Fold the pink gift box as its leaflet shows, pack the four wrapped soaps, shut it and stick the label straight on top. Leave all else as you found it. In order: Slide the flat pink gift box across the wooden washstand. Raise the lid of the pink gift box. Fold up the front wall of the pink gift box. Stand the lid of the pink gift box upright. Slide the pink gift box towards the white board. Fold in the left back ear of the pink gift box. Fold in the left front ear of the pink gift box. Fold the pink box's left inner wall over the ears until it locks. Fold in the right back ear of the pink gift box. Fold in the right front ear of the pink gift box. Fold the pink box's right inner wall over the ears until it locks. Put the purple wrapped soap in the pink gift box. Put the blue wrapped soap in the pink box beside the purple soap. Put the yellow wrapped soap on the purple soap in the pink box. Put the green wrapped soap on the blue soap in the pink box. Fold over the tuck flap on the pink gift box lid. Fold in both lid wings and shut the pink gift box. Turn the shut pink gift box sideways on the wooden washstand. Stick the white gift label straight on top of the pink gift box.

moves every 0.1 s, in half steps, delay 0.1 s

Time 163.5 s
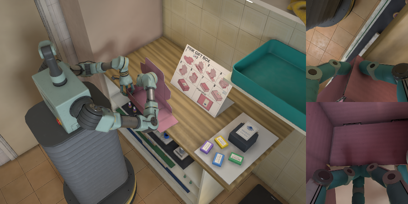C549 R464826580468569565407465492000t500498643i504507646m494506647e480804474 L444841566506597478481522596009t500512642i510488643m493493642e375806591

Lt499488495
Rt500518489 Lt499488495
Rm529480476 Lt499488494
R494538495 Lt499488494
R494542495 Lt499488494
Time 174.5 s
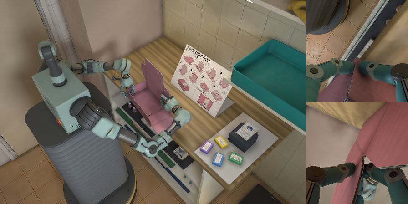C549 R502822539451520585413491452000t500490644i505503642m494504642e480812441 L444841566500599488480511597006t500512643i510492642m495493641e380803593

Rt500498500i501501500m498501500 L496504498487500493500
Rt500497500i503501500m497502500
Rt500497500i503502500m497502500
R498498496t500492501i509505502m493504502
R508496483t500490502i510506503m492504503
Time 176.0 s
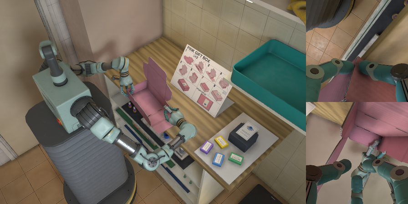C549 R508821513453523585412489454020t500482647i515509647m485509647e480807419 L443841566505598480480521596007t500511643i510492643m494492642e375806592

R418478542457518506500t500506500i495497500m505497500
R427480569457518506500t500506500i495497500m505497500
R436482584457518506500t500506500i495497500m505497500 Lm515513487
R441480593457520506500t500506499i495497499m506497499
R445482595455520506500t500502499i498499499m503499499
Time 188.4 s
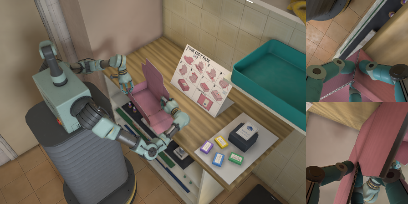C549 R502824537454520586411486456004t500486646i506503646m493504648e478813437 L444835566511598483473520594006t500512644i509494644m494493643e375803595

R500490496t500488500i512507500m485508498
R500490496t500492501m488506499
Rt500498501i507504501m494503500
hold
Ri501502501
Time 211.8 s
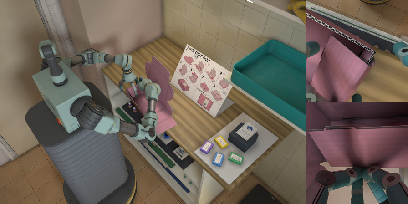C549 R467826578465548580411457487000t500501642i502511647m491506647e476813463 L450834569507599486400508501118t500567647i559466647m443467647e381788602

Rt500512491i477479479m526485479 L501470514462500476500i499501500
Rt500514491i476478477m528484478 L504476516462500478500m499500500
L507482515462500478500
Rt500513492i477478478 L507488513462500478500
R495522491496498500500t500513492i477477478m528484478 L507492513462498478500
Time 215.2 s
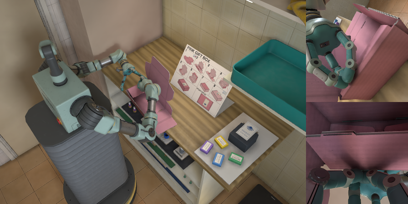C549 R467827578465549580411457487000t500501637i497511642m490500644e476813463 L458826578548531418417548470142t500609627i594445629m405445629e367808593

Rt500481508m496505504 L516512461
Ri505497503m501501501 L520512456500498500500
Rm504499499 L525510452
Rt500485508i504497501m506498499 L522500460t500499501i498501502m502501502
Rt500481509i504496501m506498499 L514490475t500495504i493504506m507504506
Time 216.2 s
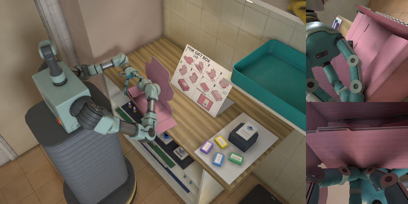C549 R466827578464549580411457487000t500496637i500507646m490502647e476813463 L463826568549532419418547469142t500603632i589449633m404446629e369811589

Lt500495503i496502503m509504507
Ri480481480
Lm508503506
Rt500501502i481480480 Li498501501
Lt500495503i497502502m510503507
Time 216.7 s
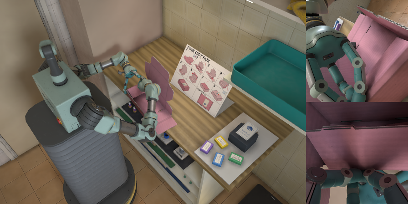C549 R466827578465549580411457487000t500499635i496507644m491497645e476813463 L462824569549531419418547469142t500601633i584451637m406447630e368810590

L500494496t500495503i496502502m511504507
Rm529492479 Lt500494504i495503503m512504508
Lt500494504i495503503m512504508
L500496496500502500500t500493504i494503503m512505508
Lt500493504i494504503m514506508
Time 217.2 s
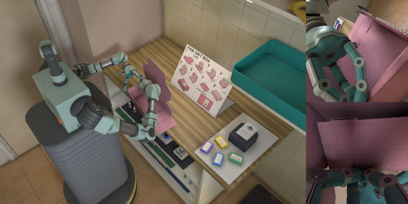C549 R467828578465549580411457487000t500500636i496507644m491497645e476813463 L462824569549531419418547469142t500597636i579454640m409449632e368810590

Lt500493504i493504503m515507509
L501496494t500493504i494504503m516507509
R499512494 Lt500489507i492504504m518509511
R499516494 Lt500492505i499501501m514507509
R499520494 Lt500495503i501499500m508505506
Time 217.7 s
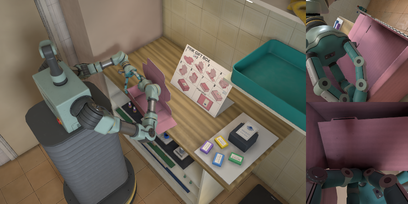C549 R467828578465549580411457487000t500500636i496507644m491497645e476813462 L462824570549532419417547469142t500594638i570460644m412449634e368810590

R499522494 L503496492t500499500m501502502
R499522494i481479480 Lt500501498i503499499m499500499
R496522496t500498503i484480484m525494483 L505498492t500502498i503498499m498499499
Rt500494505i489483489m521496488 L505500492t500503497i504498499m498499499
Rt500491507i494486493m516499492 L505500492t500505496i506496499m496497497
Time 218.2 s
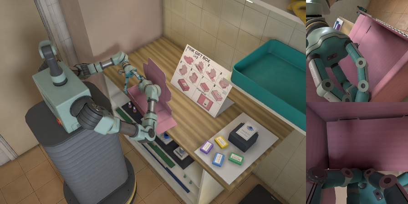C549 R467828578465549580411457487000t500500636i495508644m491497645e475813462 L462823569549532418417547469142t500597636i572459644m409448632e369810590

R499520494t500487509i499489497m511502496 L500502498t500511491i517490488m497497497
Rt500487509i500490498m510503497 L493502515t500512490i522487483
Ri499489498 L483504533t500508493i517490486m499499499
L476502546t500502498
Rm511502496 L474502546t500502499i502499498
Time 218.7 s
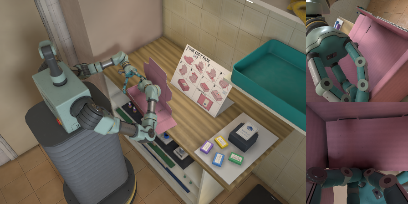C549 R467828578465549580411457487000t500499636i496508645m490498646e475813462 L462824570548531418417547469142t500607628i593446630m404444628e369809591

Rt500488508m512501495 L476502540m501501501
Rt500489508i498489496m513501495 L481502528
Rt500490507i497488495m514500494 L488500517
Rt500491507i494486494m515499493
Rt500488508i498489497m511502496
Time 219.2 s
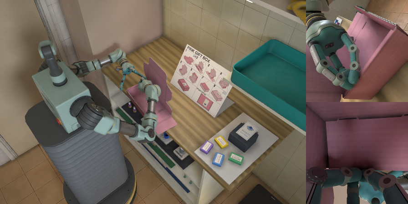C549 R467828578465549580411457487000t500499636i496508645m490498647e475813462 L457825578548531418417547469142t500609627i594446630m405445629e366807594

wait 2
Lt500499500i501499499
Lt500495505i497502503m504502504
Lt500486512i489506510m512507511
Lt500477516i481511514m520511515
Lt500478514i480511514m520512514
hold
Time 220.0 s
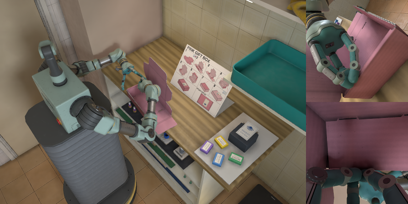C549 R467828578465549580411457487000t500499637i496508645m490498647e475813462 L457825578548531418417547469142t500596638i585451638m415451638e366807594

Li493504504
hold
hold
L494498497504500502500t500495500i495503500m506503500
L487498493510500505500t500489500i490506500m511506500
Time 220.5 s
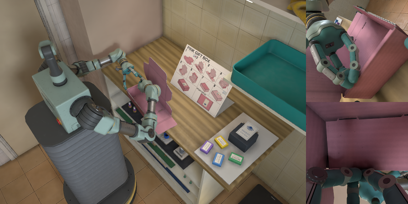C549 R467828578465549580411457487000t500499637i496508645m490498647e475813462 L457825578548531418417547469142t500581647i571459647m429459647e366807594

L477498488515500509500t500489500i490506500e476502504
L471500485519500512500t500491500i491506500m509505500
L469498485521500512500t500494500i491506500m510505500
L473498487521500512500t500495500i490506500m510506500
L479498488521500512500t500495500i490505500m509506500
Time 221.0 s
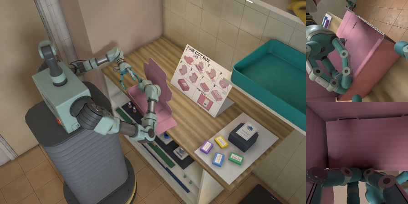C549 R467828578465549580411457487000t500499637i496508645m490498647e475813462 L452825576546544423414545475113t500566647i555468647m445468647e361807595

L487498491521500512500t500493500i490505500m509506500
L491498491521502510500t500492500i490506500m510506500
L493498491521502510500t500492500i490506500m510505500
L493498491523502510500t500492500i490506500m510505500
L495498493523502512500t500492500i490506500m510506500
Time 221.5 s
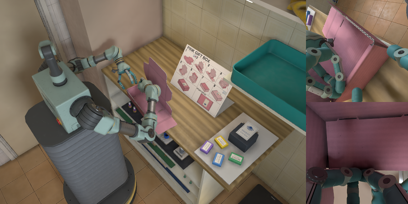C549 R467828578465549580411457487000t500499637i496508645m490498647e475813462 L449825574541559431411541482084t500555647i540477647m459476647e358804598

L495498493523502512500t500491500i489506500m511506500
L495498491521502512500t500490500i494503500m509505500
L495498491521502510500t500488500i495503500m505503500
L497498492523502510500t500488500i497502500m503502500
L499500492523500510500t500498499i496502499m504502499
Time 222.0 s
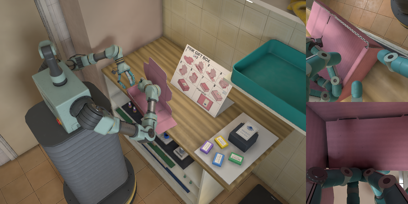C549 R467828578465549580411457487000t500499637i496508645m490498647e475813462 L448826573535573441407535489055t500540647i529483647m471483647e359800601

L499500492523500512500t500492497i487508495m513508495
L501500492521500512500t500497499i498502499m502501499
L501498490521502512500t500489498i491505497m509505497
L503500490521502512500t500500501i506496502m494496502
L503500490521500512500t500500501e536484501
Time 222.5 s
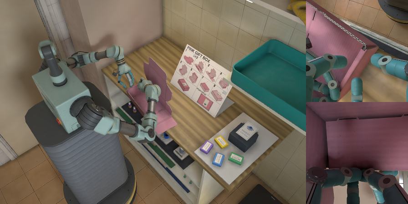C549 R467828578465549580411457487000t500499637i496508645m490498647e475813462 L448826572527584454404528495035t500529645i520488644m480488644e363795603

L505502490521500512500m493496502
L507502489521500512500
L507502491523500514500
L507504493523500514500
L505506492523500512500
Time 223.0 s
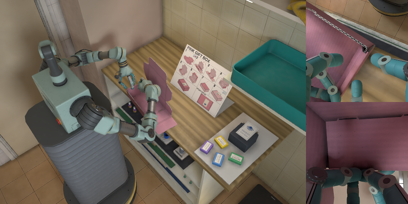C549 R467828578465549580411457487000t500499637i496508645m490498647e475813462 L449827570519593468402519499046t500531646i527484646m473484646e371792604

L505510492521500512500
L505514492521500512500
L505520492521500512500
L505528494521500512500
L503536494521500512500
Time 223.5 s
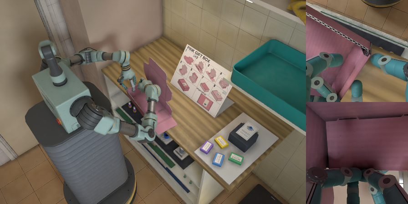C549 R467828578465549580411457487000t500499637i496508645m490498647e475813462 L449831569510598483401510501046t500531646i527484646m473484646e379787604

L502540496521500514500
L500540496521500512500t500497500i498501500m502501500e534510477
L500532496519500510500t500496499i494504498m506504498
L498520498515500507500t500498500i498501500m502501500
L498508500t500499501
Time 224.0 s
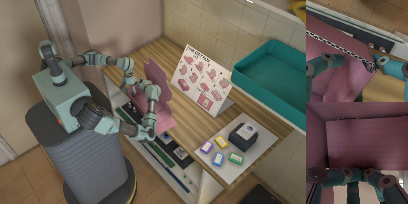C549 R467828578465549580411457487000t500499637i496508645m490498647e475813462 L450839569501600498400501502040t500528646i524486645m476486646e386788600

L498502502t500495499i495503499m506503499
L498500502t500487496i485509494m516509494
R498520496 Lt500486494i482510492m518510492
R498514496 L496498502t500484493i479513488m521511488
R498506496498500500500 L496496502t500488494m517507491
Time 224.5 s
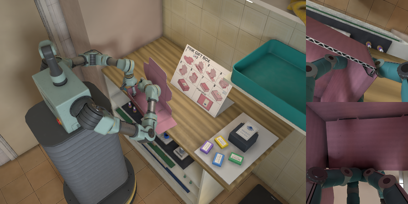C549 R467828578465549580411457487000t500499637i496508645m490498647e475813463 L449840569500600500400500502025t500520644i520488645m483493643e387788600

R498500498500500500500t500489508i499489496m513501495 L496494504t500487494i477514487m517505492
R498494498t500490507i498489495m514500494 L498492504t500487495i477515487m515503494
Rt500491506i496488494m515499493 Lt500487494i477515487m516503493
Rt500493506i495488494m516499493 Lt500487494i478515487m517504492
Rt500494505i494488493m517499491 Lt500487494i479514487m517505491
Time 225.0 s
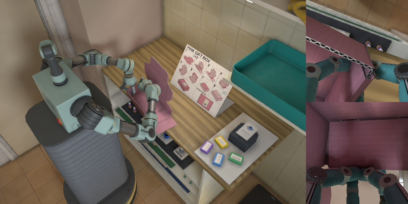C549 R466827578465548580411456487000t500497638i497507645m490497647e475813462 L449839570500600500400500502014t500515642i514491643m488495642e386788600

Rt500495505i493487493m518498491 Lt500487494m518505490
Rt500489509i506495502m507505500 Lt500489495i481512487m517505491
Rt500491509 Lt500488495i479513486m517505491
Li479514485m517505491
R498504498t500494507 Lt500489494i478514485m517504491
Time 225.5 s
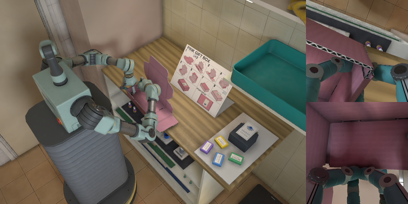C549 R466827578465548580411456487000t500498640i499508647m489499649e476813462 L449839570500600500400500502007t500510642i512493643m491497641e386788600

Rt500495506 Lt500489494i478515484m518504491
Rt500495506
R496510498t500496505 L498498498m518503490
R496514498t500499501i492486492m519495490
R496522498t500505497i485481485m526490483 L498502498i477514483
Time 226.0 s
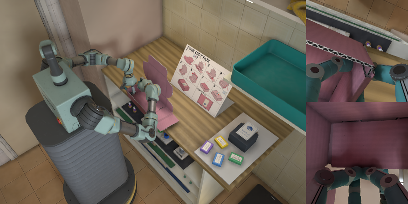C549 R467827578465548580411456487000t500501642i500511648m489501650e476813462 L449839570500600500400500502006t500510643i513493644m492498642e386788600

R496526498t500508494i480477480m531487477 L498502500m518502490
R496530496t500511493i478475476m534485473 L498504500i477515483
R494532495t500509494 L498504500t501489493m518501490
Ri478473476m535485473 L498504500
Rt500508496i478473477 Lt501489494i476515482
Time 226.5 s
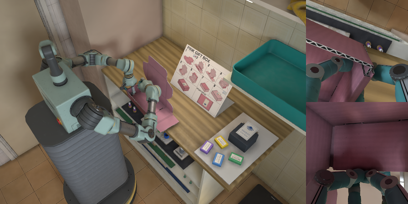C549 R467828578465547581411456487002t500505638i496512645m491500648e475813462 L449840570500600500400500502006t500510642i513493644m492498642e386788600

Lt501490494m517500491
Lt501490494i475515481
Lt501490494
R492526495t500507496i479475478m533485474 Lt501492496i481512487m511503494
R492514495496498500500t500497501i489481486m521492484 L498502500t500497498i493504496m505500498
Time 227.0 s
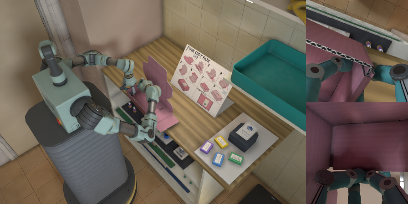C549 R467828578465546581411456486002t500505639i494512645m492499648e475814462 L449840570500600500400500502006t500510642i513493644m492498642e386788600

R495498493t500481505i512495498m495507497 L498500500t500501500i501500500m500499500
R497478492498500500500t500463508i532506502m482514499 L498498500t500502500i502499500m498498500
R499456488502500500500t500466509i532507503m478517500 L498496500t500503500i502499500m497498500
R506448462502500498500t500469508i528509503m483515501e521490470 L498494500t500504501i502499500m496497501
R506448432501498494500t500486502i524506502e527488444 L498484500t500515502i512493501m485490503
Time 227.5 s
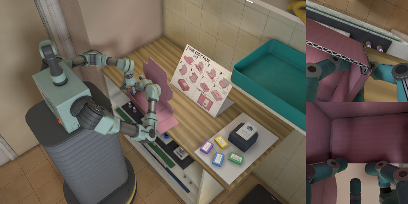C549 R467824577464547581411456486037t500472646i518516646m475512647e476813461 L449840570500600500400500502012t500513642i516492644m490497642e386788600

R511454407499496494500t500494500i511502500e531486423 L500448502500506500500t500525503i523486501m478485504
R514460397499496492500t500499500i503500500 L506410503500512500500t500530503i525484501m473483503
R518470395499496494500t500501500i498499500 L512402505502524502500t500524502i518489501m479486502
R524480398499496492500 L516424502502532502500m486492501
R528488400497494492500t500501500 L518458500502540504500m493496500e531478491
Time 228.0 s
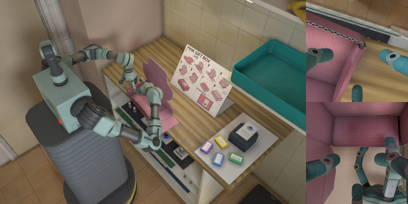C549 R470816558465549580409460485057t500464647i532518647m470518647e482809446 L450827571499600501401499511077t500547646i542476646m461478646e389779603

R532490401497494492500 L518480498502544504500m497498500e528498485
R532490401499496494500i499500500 L518492498501546506500t500501500e528508479
R532492399499496494500 L518498498504548504500
R530490400499496494500 L518498496504548504500
R532492401497496492500 L518500496504548504500
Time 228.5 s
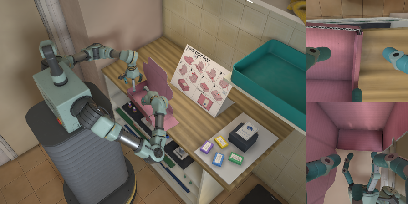C549 R478815537466552578408465483055t500464647i531518647m470518647e486803425 L455824571496600503409496542084t500550647i544475647m457475647e395777601

R537494403499496492500 L518500496504546504500
R543498406499496492500 L518500498504546504500
R553500411499494492500e492464433 L518500498504546504500
R558504415497496492500e493468445 L518500498502548504500
R564506420497496492500 L518500498502548504500
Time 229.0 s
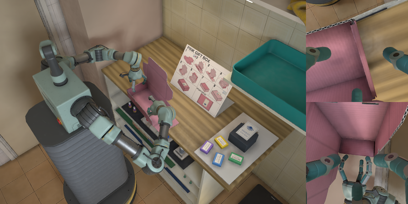C549 R487814516467555577406471480055t500464647i531518647m470518647e485793406 L459824570494600507429491570084t500550647i544475647m457475647e400778597

R566508422497496494500 L518506498502546504500e520508480
R566508422497496494500 L516532500502532502500
R567508426497496492500 L512564499502516500500
R568518442497496490500 L508592501
R567530468497494490500 L508596501
